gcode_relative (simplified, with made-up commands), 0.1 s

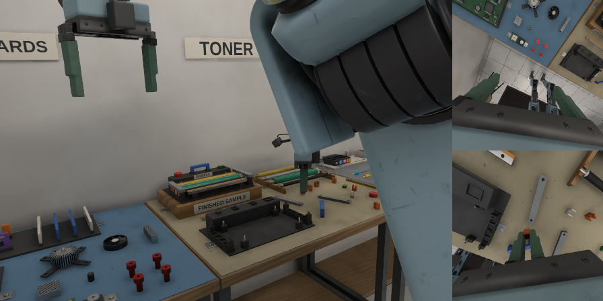R 437 -290 65, 0 0 -100, 44 -90 0, 11. L 426 284 387, 0 0 -100, 0 -100 0, 110. Base. Camera -39 533 384, 68 -70 -21, -73 -69 -5

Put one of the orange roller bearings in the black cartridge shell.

T1 G91 G1 X-1.1 Y12.1 Z2.7 A-0.1 B0.0 C-7.7 S0.0
